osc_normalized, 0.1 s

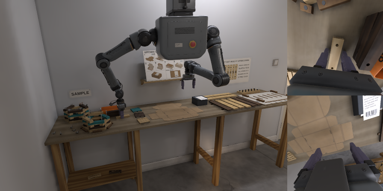R 263 -184 230, 0 0 -100, 0 -100 0, 94. L 246 447 19, 0 0 -100, 98 20 0, 42. Base. Camera -1219 447 620, 95 -14 -28, -15 -99 -5

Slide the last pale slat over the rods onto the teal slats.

[0.000, 0.000, 0.000, 0.000, 0.000, 0.000, -1.00, -0.001, -0.005, -0.006, 0.000, 0.000, 0.000, 0.57, 0.000, 0.000, 0.000]
